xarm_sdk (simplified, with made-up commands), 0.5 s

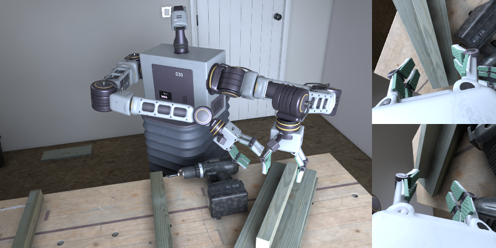R 259 431 111, -6 82 -57, 3 -57 -82, 74. L 404 581 197, 0 0 -100, 6 -100 0, 85. Camera 1190 761 798, -73 -48 -49, -52 85 -6
right.set_servo_cartesian([258.6, 431.3, 111.0, -124.9, 0.2, 3.8])
right.set_gripper_position(560)
left.set_servo_cartesian([403.7, 580.5, 196.9, -179.9, -0.1, 3.3])
left.set_gripper_position(643)

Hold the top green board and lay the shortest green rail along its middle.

finish()
